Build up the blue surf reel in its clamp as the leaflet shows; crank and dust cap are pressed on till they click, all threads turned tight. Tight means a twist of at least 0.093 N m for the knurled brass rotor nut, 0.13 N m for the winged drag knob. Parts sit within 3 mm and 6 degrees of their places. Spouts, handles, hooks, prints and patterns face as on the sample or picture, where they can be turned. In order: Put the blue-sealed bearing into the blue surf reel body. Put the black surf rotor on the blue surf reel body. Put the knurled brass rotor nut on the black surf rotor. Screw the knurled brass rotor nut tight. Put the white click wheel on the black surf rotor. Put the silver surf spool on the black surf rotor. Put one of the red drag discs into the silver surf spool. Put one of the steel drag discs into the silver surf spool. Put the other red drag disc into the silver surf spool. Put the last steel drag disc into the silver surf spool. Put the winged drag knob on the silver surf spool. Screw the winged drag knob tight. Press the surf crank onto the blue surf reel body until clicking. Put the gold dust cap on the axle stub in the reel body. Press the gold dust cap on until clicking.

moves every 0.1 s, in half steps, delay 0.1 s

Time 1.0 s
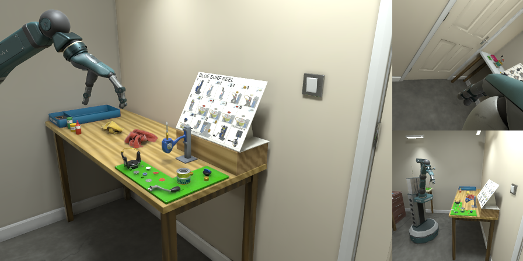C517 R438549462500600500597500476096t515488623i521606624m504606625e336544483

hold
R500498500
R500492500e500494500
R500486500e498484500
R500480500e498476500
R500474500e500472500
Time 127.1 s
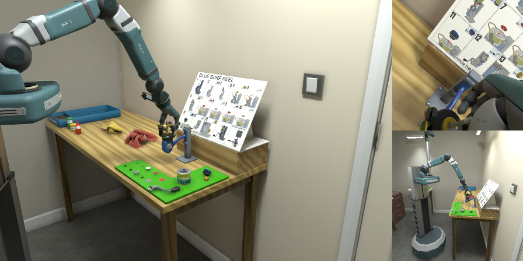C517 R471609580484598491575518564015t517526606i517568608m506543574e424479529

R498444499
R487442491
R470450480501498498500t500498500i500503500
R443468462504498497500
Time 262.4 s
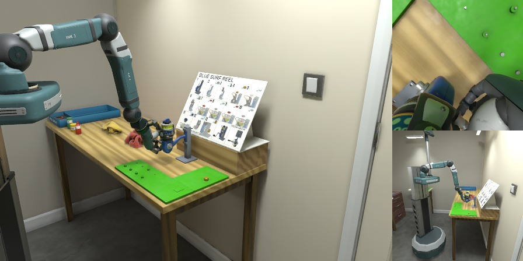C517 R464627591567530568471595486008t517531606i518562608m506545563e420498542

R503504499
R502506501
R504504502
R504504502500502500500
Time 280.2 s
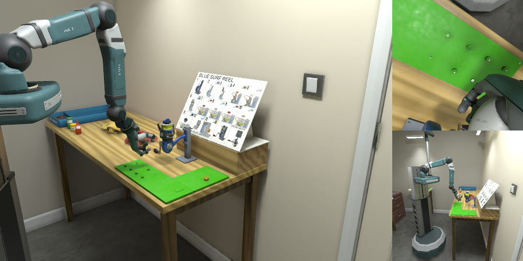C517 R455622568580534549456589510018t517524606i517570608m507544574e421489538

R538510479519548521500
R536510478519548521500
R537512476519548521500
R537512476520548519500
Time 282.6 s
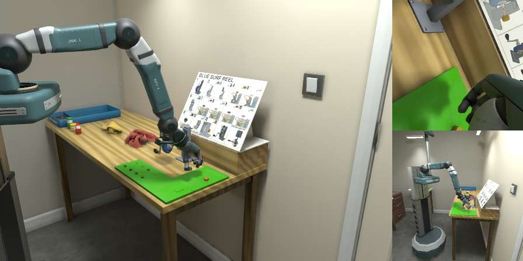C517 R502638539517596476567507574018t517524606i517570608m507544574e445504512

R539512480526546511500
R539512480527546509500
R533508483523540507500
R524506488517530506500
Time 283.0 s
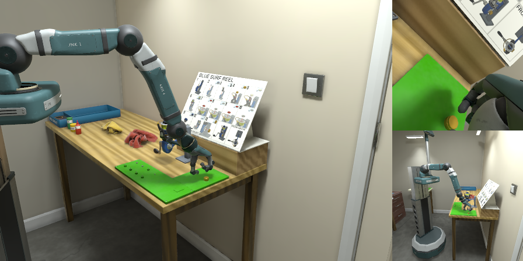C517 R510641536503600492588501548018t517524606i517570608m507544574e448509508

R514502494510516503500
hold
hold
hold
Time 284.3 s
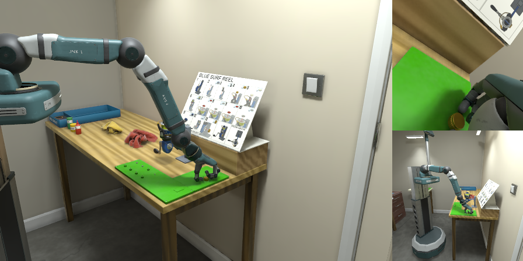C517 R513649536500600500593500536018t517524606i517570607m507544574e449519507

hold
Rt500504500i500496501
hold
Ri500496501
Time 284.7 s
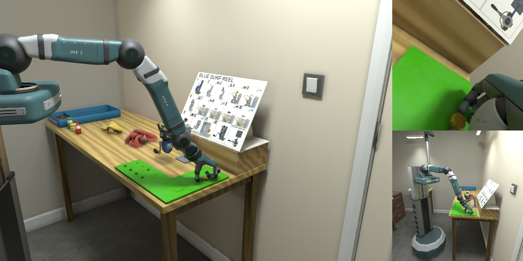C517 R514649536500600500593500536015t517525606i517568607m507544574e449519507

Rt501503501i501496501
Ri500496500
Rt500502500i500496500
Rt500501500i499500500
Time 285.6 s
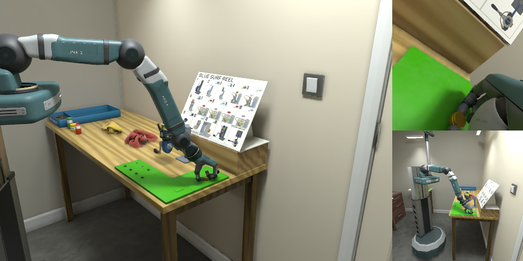C517 R514649536500600500593500536008t518530606i518562607m507544571e449519507

Rm500500497
Rm500500497
Rt500504498i501494498m500500497
R498502499
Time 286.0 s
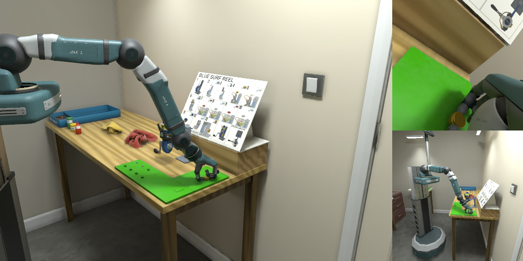C517 R514649536501600500593500536008t518530606i518562608m507544568e449519507

R498496499m500500497
R498490499
R500478500
R500466500m500501498
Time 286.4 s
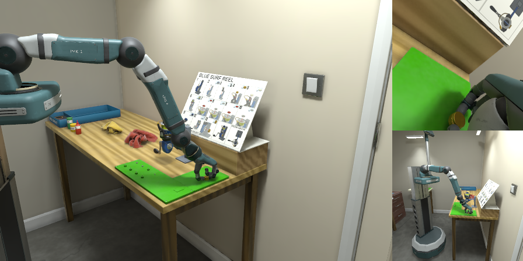C517 R513648536500600500593500536007t518531606i518562608m507544565e449518507

R490450502500498500500
R479430505
R460418509500496500500
R443412511499494502500
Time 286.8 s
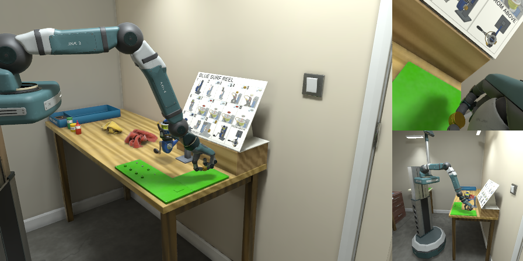C517 R510635536501600500593499537008t518531606i518562608m507545563e448507507

R435412514499492502500
R432412515499492502500
R432412515499492502500
R432410515499492502500
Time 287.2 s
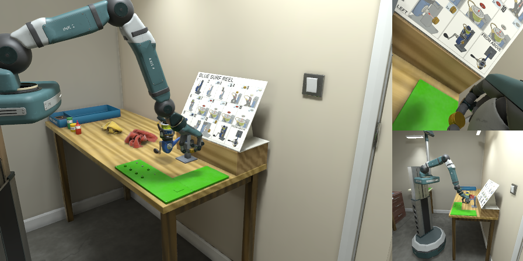C517 R497617539501600500590500543008t518531606i518562608m507545563e442486509

R434410516499490502500
R434412516500490500500
R436418515500492500500
R444426514499492502500
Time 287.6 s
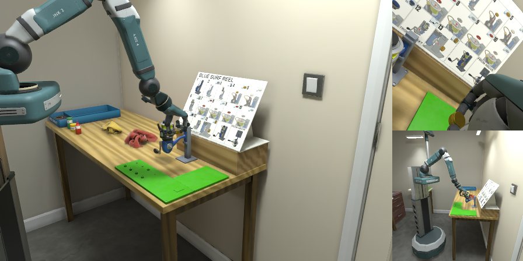C517 R483598542501600500587499549008t518531606i518562608m507545563e430466508

R459446510499494502500
R474466507499496502500
R487484504
hold
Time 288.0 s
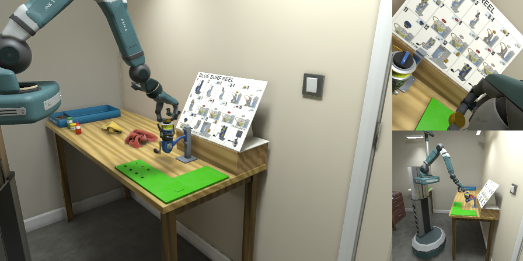C517 R475588543500600499585500552008t518531606i518562608m507545563e420456506

hold
hold
B500500498
B500500493
B500500485
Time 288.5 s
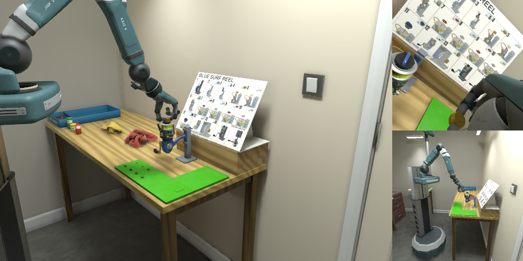C517 R475587543500600499585500552008t518531606i518562608m507545563e420455506

B500500476
B500500467
B500500460
R501500498 B500500453
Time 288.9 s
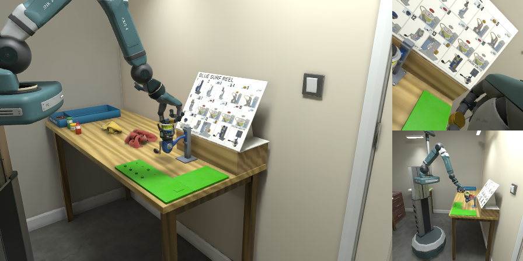C517 R480587534500600499589500545008t518531606i518562608m507545563e422455502

B500500446
B500500439
B500500434
R500500498 B500500430
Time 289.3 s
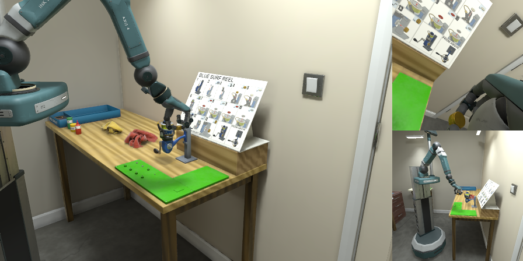C517 R488588512500600499595500530008t518531606i518562608m507545563e425455491

Rt499503498i501493496 B500500426
B500500421
B500500418
B500500416
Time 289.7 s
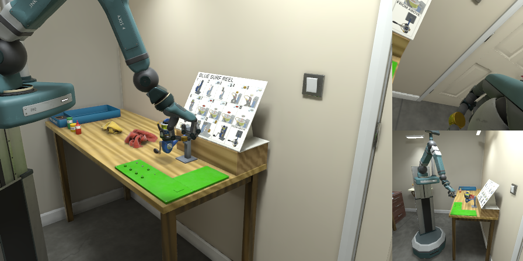C517 R494588481500600499600500508008t518531606i518562608m507545563e428455475

B500500415
B500500415
B500500415
B500500417
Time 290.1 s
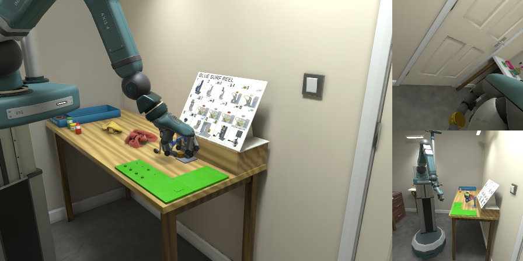C517 R491588446500600499598500483008t518531606i518562608m507545563e426455457

B500500418
B500500421
B500500425
B500500430
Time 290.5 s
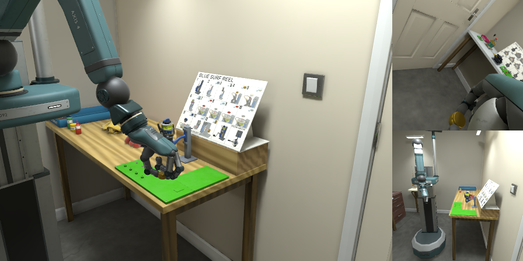C517 R481588414499600500592500460008t518531606i518562608m507545563e420455440

B500500435
B500500440
B500500446
R500498500 B500500454
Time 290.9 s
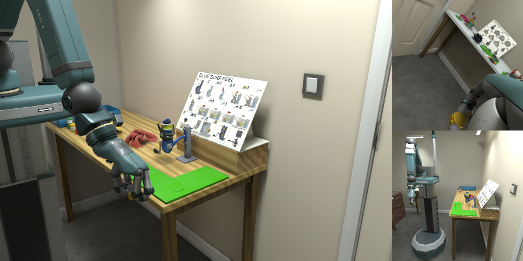C517 R468588392499600500582500443008t518531606i518562608m507545563e412455428

B500500461
B500500468
R500500500 B500500476
B500500485
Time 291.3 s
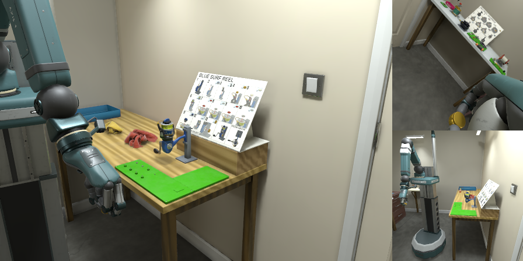C517 R458587380499600500576500435008t518531606i518562608m507545563e406455421

R501500501 B500500493
B503500501
B509500510
B518500519
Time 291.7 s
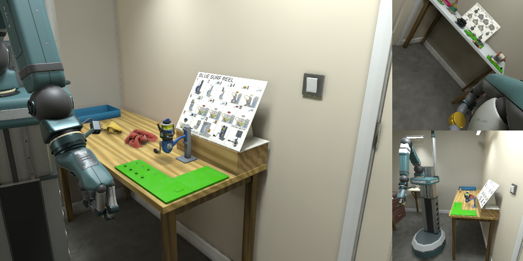C517 R457587378500600500575500433008t518531606i518562608m507545563e405455420

B526501527
R501502499 B534501535
B540502541
R503500500 B547502547
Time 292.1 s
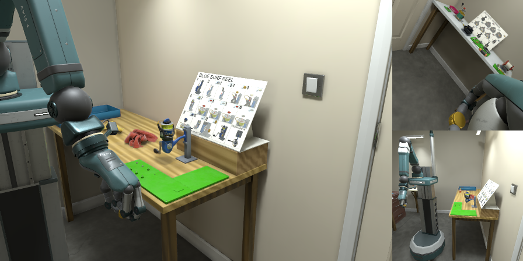C517 R471587377500600500580500440008t518531606i518562608m507545563e414455415

B553503553
R503502500500500500500 B558503559
B563504564
B567504566
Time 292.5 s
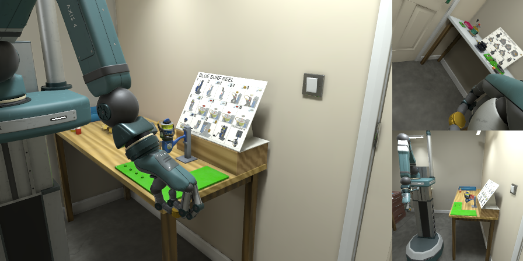C517 R497587378500600500589500454008t518531606i518562608m507545563e434455406

B569504569
B571505571
B573505574
B573505574
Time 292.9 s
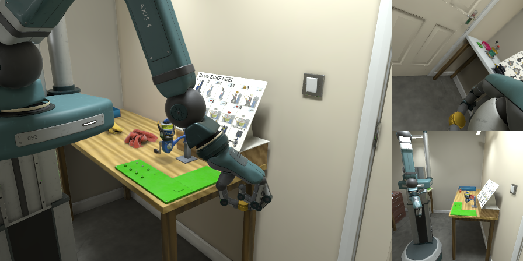C517 R531587385500600500597500474008t518531606i518562608m507545563e462455400

B572505572
B571505571
B568505568
B564505565
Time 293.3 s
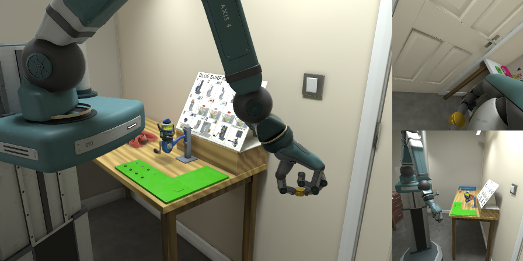C517 R562588399500600500600500495008t518531606i518562608m507545563e492455399

B560504559
B555503553
B550503548
B543503543
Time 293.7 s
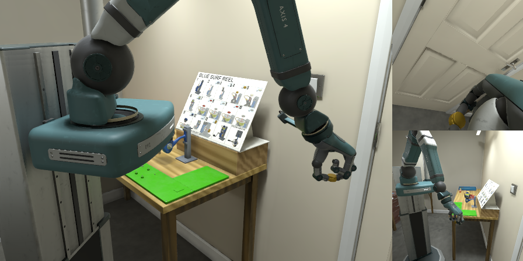C517 R586588416500600500599500513008t518531606i518562608m507545563e518455403

B537502536
R498498500 B529502527
B521501519
R498498498 B513501512
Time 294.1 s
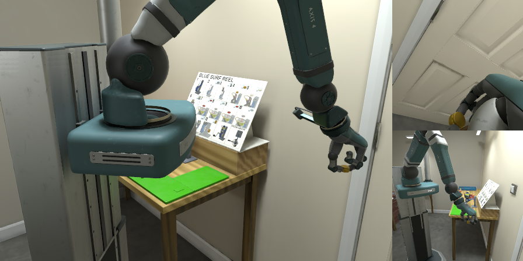C517 R598588428500600500597500523008t518531606i518562608m507545563e533455409

hold
hold
hold
hold
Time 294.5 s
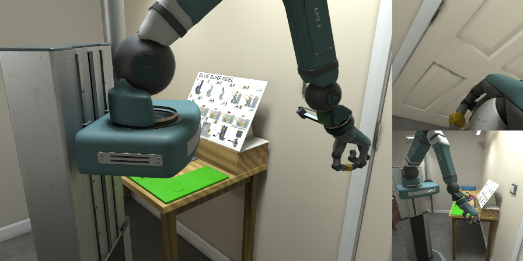C517 R600587429500600499597500524008t518531606i518562608m507545563e536455409

hold
Rt499503499
hold
hold
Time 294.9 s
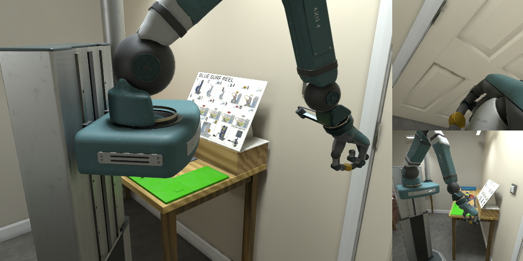C517 R600587429500600499597500525008t517531607i518562608m507545563e536455410

hold
hold
R500508500e500508500
R500520500e500520500
R500534500e500534500
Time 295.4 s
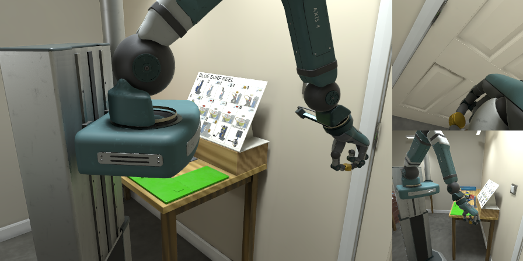C517 R599588429500600500597500525008t517530607i518562608m507545563e536456410

R500546500e504544501
R500554500e508550501
R500546500e504546501
R500542500e500542500
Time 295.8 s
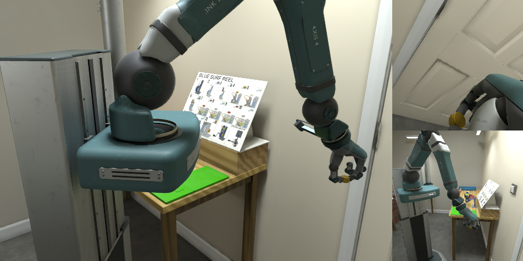C517 R600597429500600500597500525008t517530607i518562608m507545563e537465410

R498540500e498540500
R498542500e500542500
R500540498e498540500
R500540498e498540500
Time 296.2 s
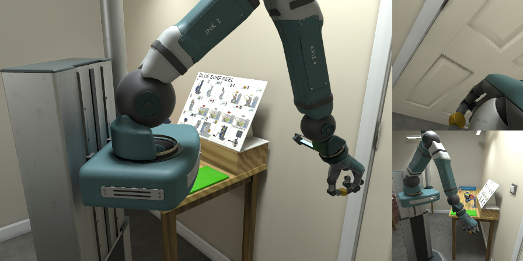C517 R599607429500600500597500525008t517530607i518562608m507545563e537474410

R500540500e498542500
R500542500e498542500
R500536500e494538499
R500524500e492528499
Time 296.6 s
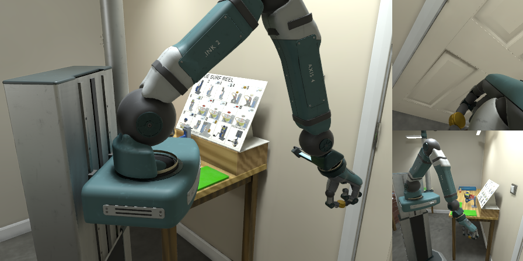C517 R599615429500600499597500525008t517530607i518562608m507545563e537483410

hold
hold
hold
hold
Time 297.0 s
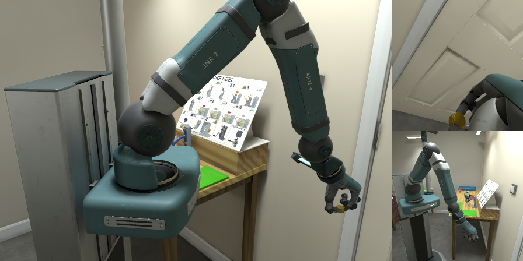C517 R599618429500600500597500525008t517530607i518562608m507545563e536486410

hold
E503500
E517498
E543495
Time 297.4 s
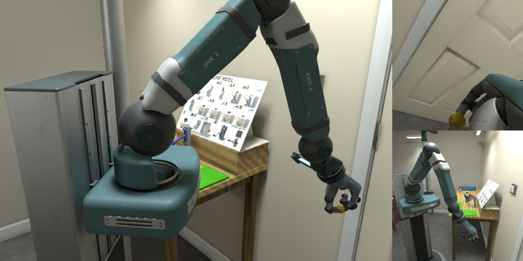C517 R599618429500600500597500525008t517530607i518562608m507545563e536486410

E576492
E607488
E633485
E650483
